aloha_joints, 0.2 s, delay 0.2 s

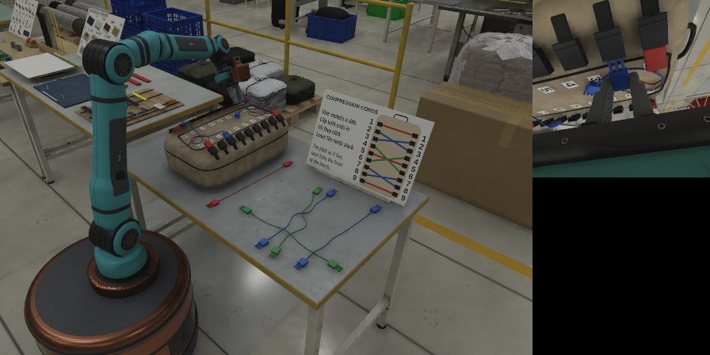R joints -36 8 97 -31 84 110, 649 289 190, 20 -49 -85, 92 38 0, 22. Camera 107 -1217 884, 34 76 -56, 91 -41 0
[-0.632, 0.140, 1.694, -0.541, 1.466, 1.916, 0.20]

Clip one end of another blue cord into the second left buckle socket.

[-0.654, 0.150, 1.701, -0.539, 1.463, 1.943, 0.00]
